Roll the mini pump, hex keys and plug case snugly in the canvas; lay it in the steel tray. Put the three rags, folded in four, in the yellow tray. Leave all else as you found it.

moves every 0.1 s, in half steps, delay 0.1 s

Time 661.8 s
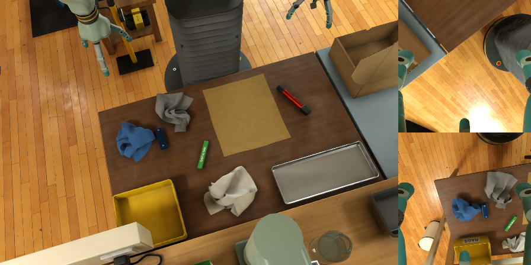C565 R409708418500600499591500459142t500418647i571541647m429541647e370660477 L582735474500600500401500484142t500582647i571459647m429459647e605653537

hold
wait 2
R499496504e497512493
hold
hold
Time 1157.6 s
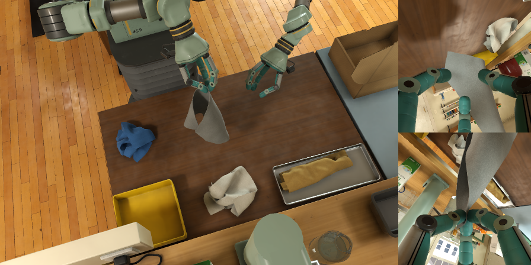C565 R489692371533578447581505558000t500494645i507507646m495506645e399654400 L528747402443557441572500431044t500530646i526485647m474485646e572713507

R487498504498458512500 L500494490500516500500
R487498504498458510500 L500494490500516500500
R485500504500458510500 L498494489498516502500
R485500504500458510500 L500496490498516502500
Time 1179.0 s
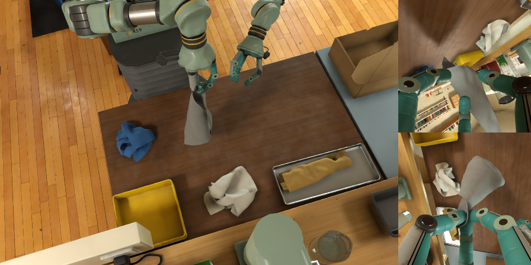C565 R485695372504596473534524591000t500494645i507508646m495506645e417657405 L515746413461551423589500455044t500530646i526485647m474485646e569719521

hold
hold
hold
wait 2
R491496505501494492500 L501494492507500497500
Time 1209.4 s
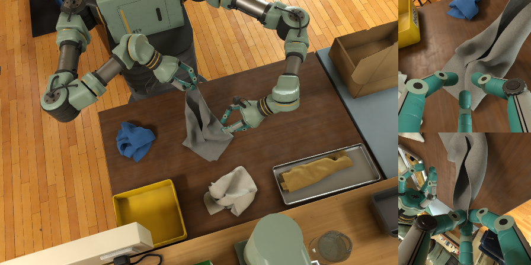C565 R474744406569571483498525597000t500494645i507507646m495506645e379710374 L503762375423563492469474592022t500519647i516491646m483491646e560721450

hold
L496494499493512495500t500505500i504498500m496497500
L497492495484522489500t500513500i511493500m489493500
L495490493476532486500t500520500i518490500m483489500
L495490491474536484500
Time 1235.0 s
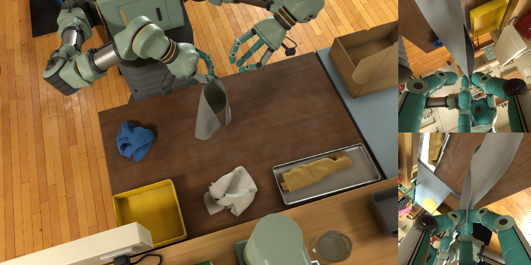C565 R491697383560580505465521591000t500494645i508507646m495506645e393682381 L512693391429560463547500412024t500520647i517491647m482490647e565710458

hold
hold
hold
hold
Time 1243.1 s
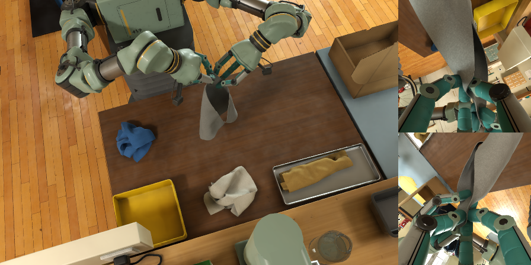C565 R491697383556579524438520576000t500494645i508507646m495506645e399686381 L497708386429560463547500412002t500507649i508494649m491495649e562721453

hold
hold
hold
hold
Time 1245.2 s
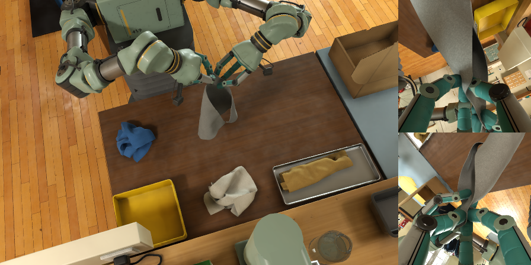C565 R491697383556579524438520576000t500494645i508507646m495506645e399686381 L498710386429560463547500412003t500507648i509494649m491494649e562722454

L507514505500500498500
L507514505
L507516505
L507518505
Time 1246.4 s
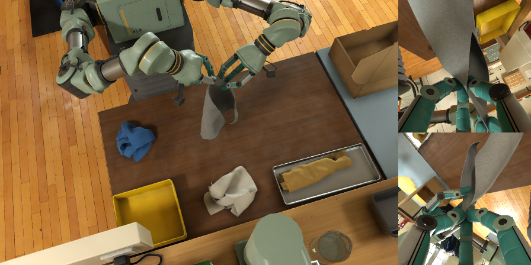C565 R492698383555580524438520576001t500493646i507507646m494506646e400687381 L501715388429559462547500412002t500507648i504493648m492493649e564726458

hold
hold
hold
Rt500509494
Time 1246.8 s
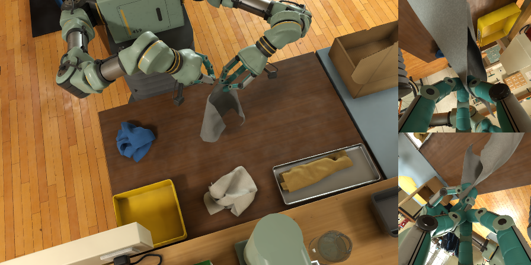C565 R491697383556579524438520576000t500495645i507506646m494506645e399686381 L503718388429560463547500412001t500507649i505493648m493494649e564728460

hold
R498500502
hold
hold
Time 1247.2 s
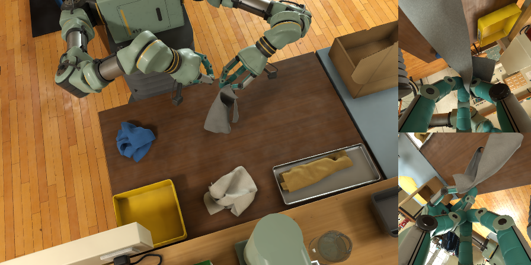C565 R491697383556579524438520576000t500495644i507506646m494506645e399686381 L503718388429560463547500412001t500508649i506494648m493494648e564728460

hold
hold
hold
hold
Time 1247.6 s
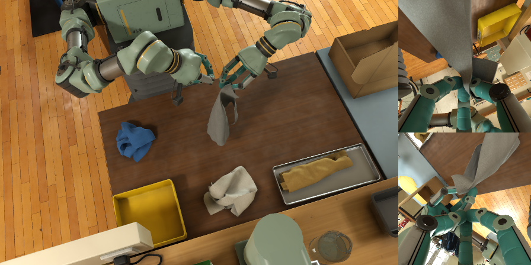C565 R491697383556579524438520576000t500495644i507506646m494506645e399686381 L503718388429560463547500412001t500508649i506494648m493495648e564728460

hold
hold
hold
hold
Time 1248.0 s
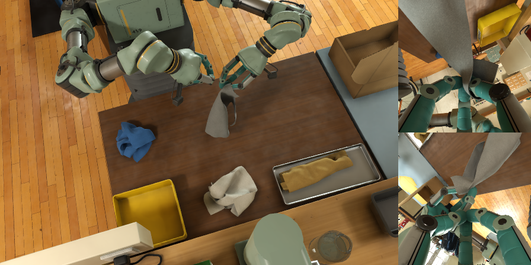C565 R491697383556579524438520576000t500495644i507506646m494506645e399686381 L503718388429560463547500412001t500508649i506494648m493495648e564728460

hold
hold
hold
hold
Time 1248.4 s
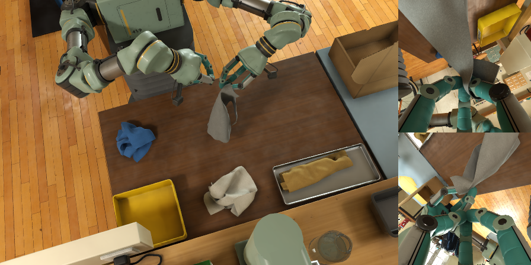C565 R491697383556579524438520576000t500495644i507506646m494506645e399686381 L503718388429560463547500412001t500508649i506494648m493496648e564728460

hold
hold
hold
hold
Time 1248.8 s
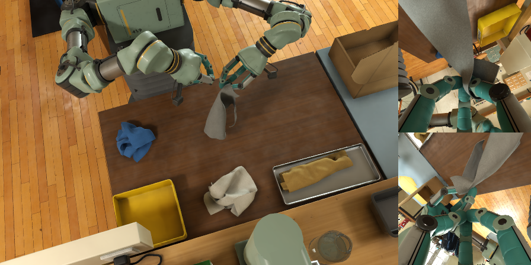C565 R491697383556579524438520576000t500495644i507506646m494506645e399686381 L503718388429560463547500412001t500508649i506494648m493496648e564728460

hold
hold
hold
hold
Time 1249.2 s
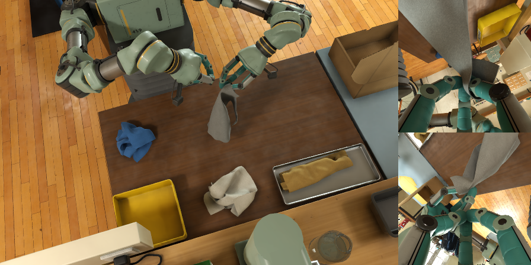C565 R491697383556579524438520576000t500495644i507506646m494506645e399686381 L503718388429560463547500412001t500508649i506494648m493496648e564728460

hold
hold
hold
hold
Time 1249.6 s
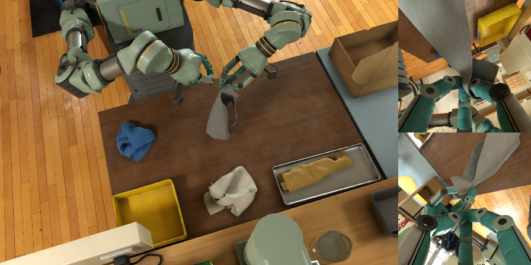C565 R491697383556579524438520576000t500495644i507506646m494506645e399686381 L503718388429560463547500412001t500508649i506494648m493496648e564728460

hold
hold
hold
hold
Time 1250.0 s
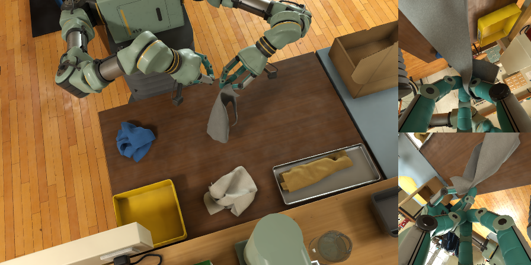C565 R491697383556579524438520576000t500495644i507506646m494506645e399686381 L503718388429560463547500412001t500508649i506494648m493496648e564728460

hold
hold
hold
hold
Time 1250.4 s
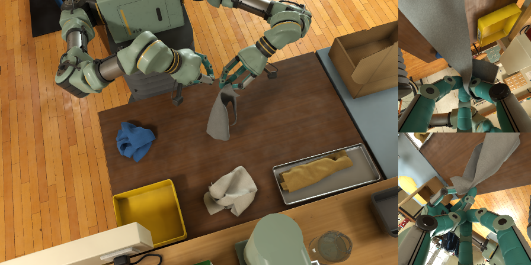C565 R491697383556579524438520576000t500495644i507506646m494506645e399686381 L503718388429560463547500412001t500508649i506494648m493496648e564728460

hold
hold
hold
hold
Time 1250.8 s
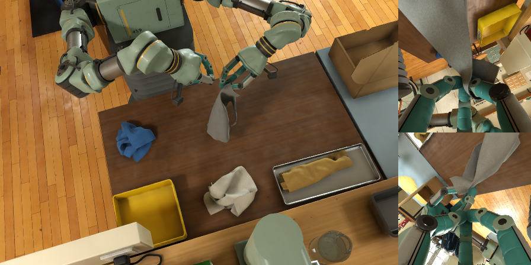C565 R491697383556579524438520576000t500495644i507506646m494506645e399686381 L503718388429560463547500412001t500508649i506494648m493496648e564728460

hold
hold
hold
hold
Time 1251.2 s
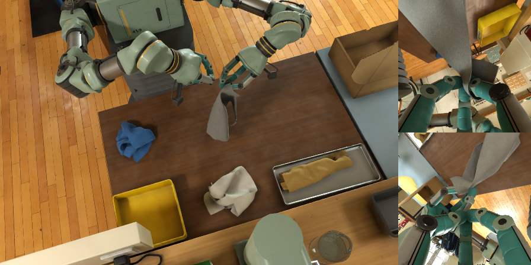C565 R491697383556579524438520576000t500495644i507506646m494506645e399686381 L503718388429560463547500412001t500508649i506494648m493496648e564728460

hold
hold
hold
hold
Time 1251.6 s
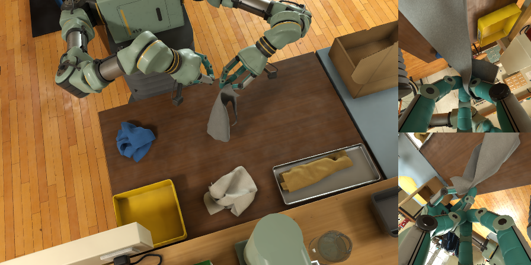C565 R491697383556579524438520576000t500495644i507506646m494506645e399686381 L503718388429560463547500412001t500508649i506494648m493496648e564728460

hold
hold
hold
hold
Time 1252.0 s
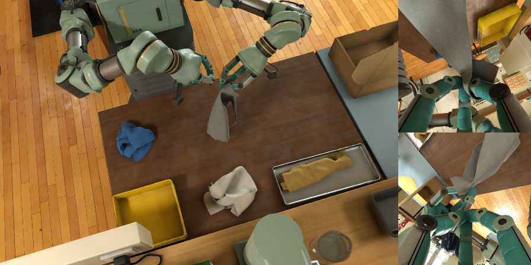C565 R491697383556579524438520576000t500495644i507506646m494506645e399686381 L503718388429560463547500412001t500508649i506494648m493496648e564728460

hold
hold
hold
hold
hold
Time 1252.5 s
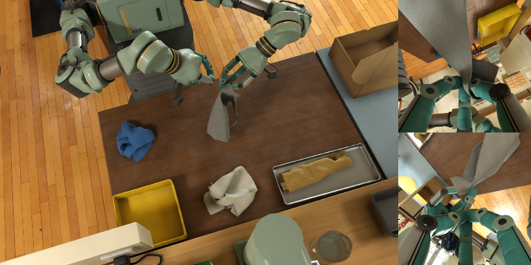C565 R491697383556579524438520576000t500495644i507506646m494506645e399686381 L503718388429560463547500412001t500508649i506494648m493496648e564728460

hold
hold
hold
hold
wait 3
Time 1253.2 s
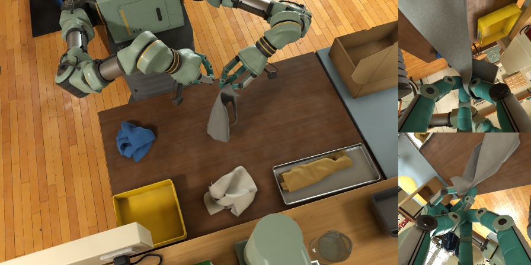C565 R491697383556579524438520576000t500495644i507506646m494506645e399686381 L503718388429560463547500412001t500508649i506494648m493496648e564728460

hold
hold
hold
hold
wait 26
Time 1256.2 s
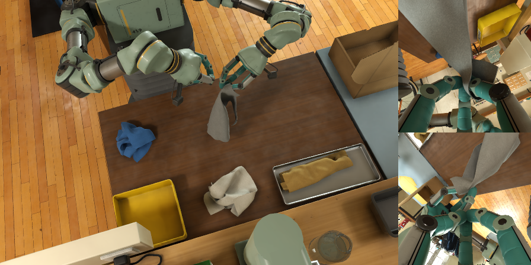C565 R491697383556579524438520576000t500495644i507506646m494506645e399686381 L503718388429560463547500412001t500508649i506494648m493496648e564728460

hold
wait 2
R492502501502504498500t500493502i504501501m495501501 L500498500502500490500
R484508497504510499500t500485502i511505501m488505501 L502500498501500482500
R479512494507514497500t500485502 L503502496502498474500
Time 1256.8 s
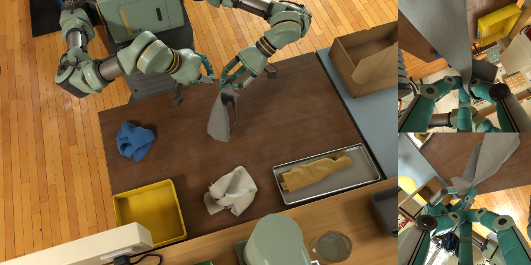C565 R491697383556579524439520576000t500494645i507506646m494506645e399686381 L503718388430561463547500412001t500508649i506494648m493496648e564727460

R477514492507516497500 L503502496503498470500
R477514492507516497500 L503502496503498468500
R477514494509516497500 L505502497503498468500
R477514494509516497500i501500500 L505502497503498468500
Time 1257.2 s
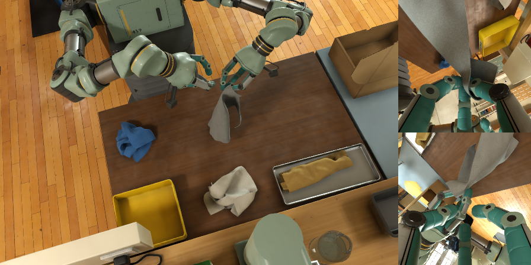C565 R489699381559578522445518581024t500479647i517510647m483511646e394689379 L504719387440571463547495412001t500508649i506494648m493496648e564722457

R477514494509516497500 L505502497503498470500
R477514492509516497500 L505502497503498470500
R477516494509514497500 L505504497503498470500
R477516492509516497500 L505504497503500468500
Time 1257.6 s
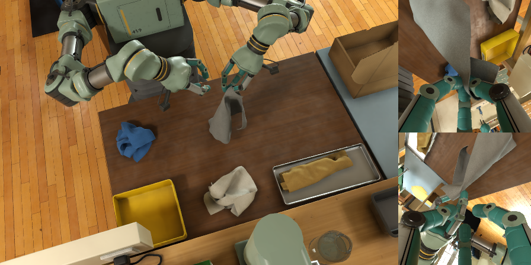C565 R486702380562576521452515587025t500479647i518510647m482511646e389692377 L505720387452580464547489412001t500507649i507494648m493496648e563716454

R479516494509516497500 L505504497503500468500
R477514492509516497500 L505502497503500468500
R479514494509516497500 L505502497503498468500
R477514494509516497500 L503502496503498468500
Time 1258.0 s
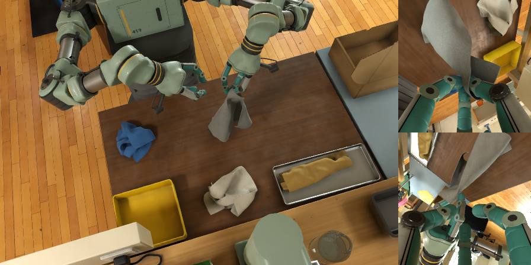C565 R483704379564574519460512591025t500479647i518510647m482511646e384695376 L507721386466587465544482412001t500507649i507494648m493496648e561711451

R477514494507516497500 L503504496503498468500
R477514492507516497500 L503504496503498468500
R477514492507514497500 L505504497503498468500
R479516492509514497500 L505504497503498470500
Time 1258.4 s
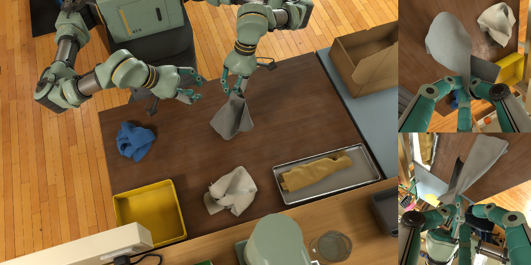C565 R480707377567573516468509594025t500479647i518510647m482511646e379698375 L508723385481592467542477412001t500507649i507494648m493496648e559705448

R479514494509514497500 L505502497503498470500
R484510497506512499500 L502500498
hold
L498498502501500494500
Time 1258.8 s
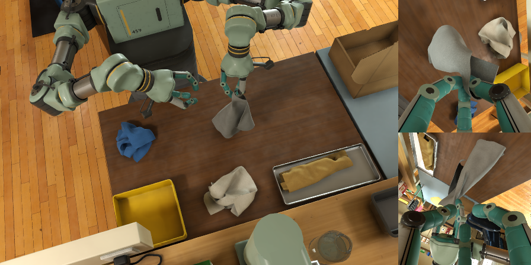C565 R477709376569571514476505597025t500479647i518510647m482511646e375700375 L510724384496595468539472412001t500507649i507494648m493496648e557700446

hold
R498498502
hold
hold
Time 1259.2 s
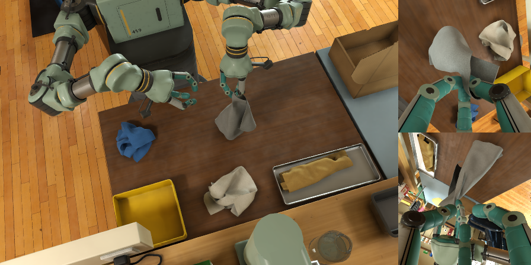C565 R477710376569571513477504597025t500479647i518510647m482511646e374700375 L510724384499595469538472412001t500507649i507494648m493496648e557699445

hold
hold
hold
hold
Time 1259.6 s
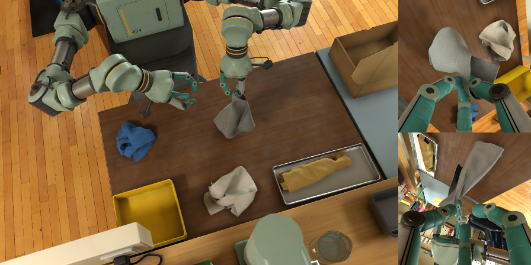C565 R476710376569571513477504597025t500479647i518510647m482511646e374700375 L510724384499595469538472412001t500507649i507494648m493496648e557699445

hold
hold
hold
hold
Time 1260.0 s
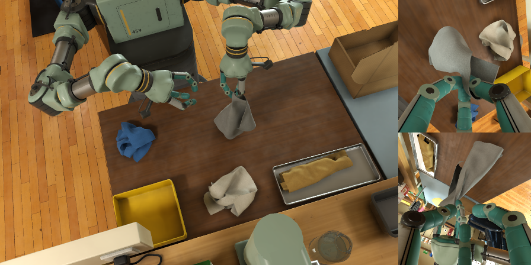C565 R476710376569571513477504597025t500479647i518510647m482511646e374700375 L510724384499595469538472412001t500507649i507494648m493496648e557699445

hold
hold
hold
hold
hold
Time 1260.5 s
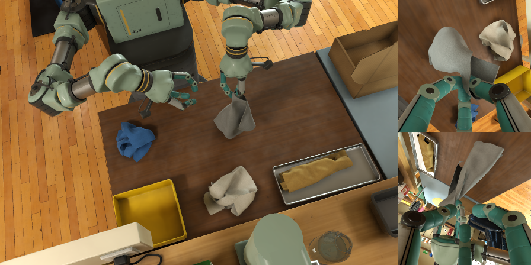C565 R476710376569571513477504597025t500479647i518510647m482511646e374700375 L510724384499595469538472412001t500507649i507494648m493496648e557699445

hold
hold
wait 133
R499496504500502498500 L500492502501486506500e499506496
R499494506500504498500 L502488502502474512500
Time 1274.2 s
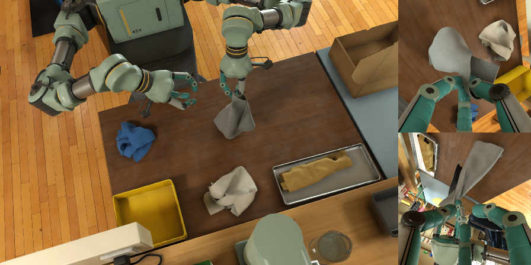C565 R476710376569571513477504597025t500479647i518510647m482511646e374700375 L510724384499595469538472412000t500507649i507494648m493496648e557699445

R499494508500508498500 L502484502505462519500
R498494510503508496500 L503482505505458521500
R500494510503510496500 L503482505505456521500
R500494510503510496500 L504482503505456521500
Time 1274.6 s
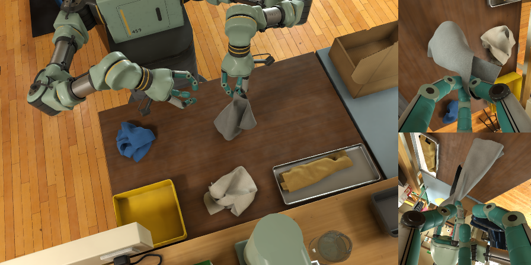C565 R477709377570570511481504598025t500479647i518510647m482511646e373700375 L510722384495595470556478420000t500507649i507494648m493496648e557698446

R501492508 L502482502505456521500
R498492510501508496500 L502480502507456521500
R499492508501508496500e496494501 L501480504507456521500
R498492510501510496500e489490502 L504480503507454521500
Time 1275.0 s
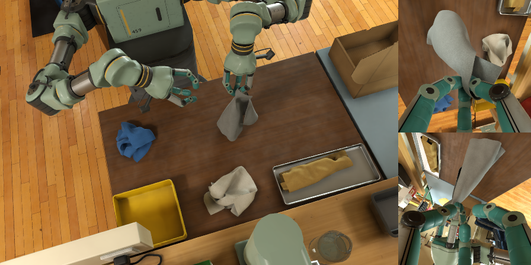C565 R477709378572569509485503599025t500479647i518510647m482511646e372700375 L511720385491595471575488436000t500507649i507494648m493496648e558695448

R500492510503510496500e496494501 L504482503505454521500
R500492510502510498500e496494501 L504482503505454521500
R500494510502510498500 L503482505505456521500
R500494510502508498500 L503482505505456521500
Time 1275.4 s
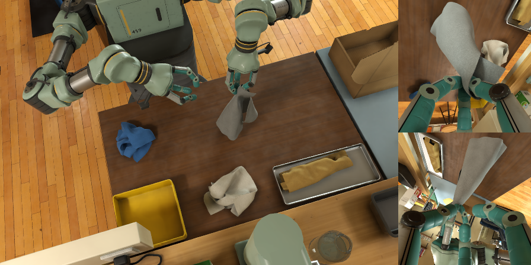C565 R478708379573568506490502600025t500479647i518510647m482511646e371698375 L512717385488595472590499456000t500507649i507494648m493496648e558693450

R500494510501508496500 L503480505505456521500
R498492510503508496500 L503482505505456521500
R498492510501510496500 L502480502505456521500
R498492510503510496500 L502482502505456521500
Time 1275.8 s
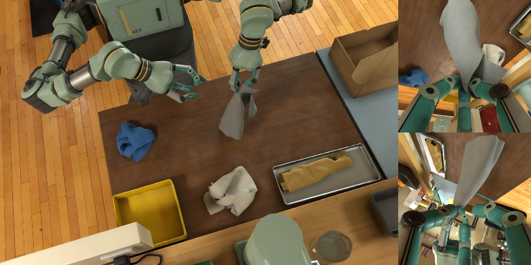C565 R478707380575567503495501600025t500479647i518510647m482511646e370697376 L513715385483594471597510478000t500507649i507494648m493496648e559691453

R500494510501510496500 L502482502507454521500
R501494508503508496500 L503482505507454521500
R501494508502508498500 L503480505505456521500
R499494508502508498500 L503482505505456521500
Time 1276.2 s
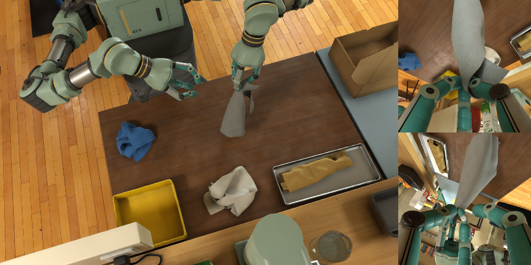C565 R478706381576565500500500600025t500479647i518510647m482511646e370696376 L513712385480593470598522502000t500508649i507494648m493496648e560689455

R500494510500508498500 L502484502509458520500
R500494510 L500488502513458520500
R501494508500504498500 L498490502517460521500
R501494506500504498500 L496492501519460521500
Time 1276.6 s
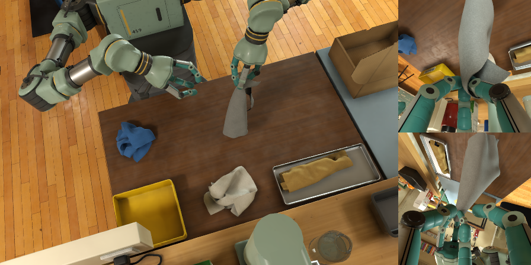C565 R479706382576565497504500600025t500479647i518510647m482511646e370695376 L514710386477592469591531525000t500508649i507494648m493496648e560687458

R501494506500504498500 L498492500519460519500
R501494506498504498500 L498492500519460519500
R501494508498504498500 L498492502519460519500
R501496508 L498492502519460521500
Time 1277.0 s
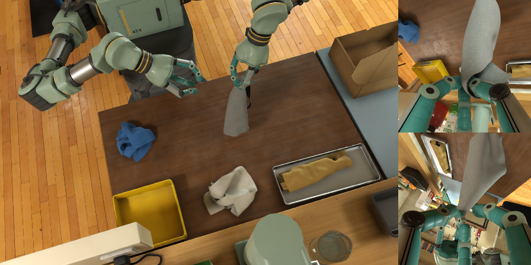C565 R479705383577564495506500600025t500479647i518510647m482511646e370695376 L514710385473592473580537547000t500508649i507494648m493495648e560685458

R501496508500504498500 L498492502517460521500
R501496506 L498492502517460521500
R501494506500504498500 L500492502517460519500
R501494508 L498492502519460521500
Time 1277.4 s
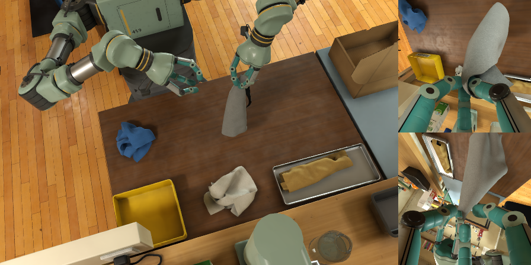C565 R480705383577563494508500600025t500479647i518510647m482511646e370694376 L514709385468592476563540567000t500508649i507494648m493495648e559683458

R501494508500504498500 L498492502519460521500
R501496508 L498492502519460521500
R501496506500504498500 L498492502519460519500
R501496506 L500492502519460519500
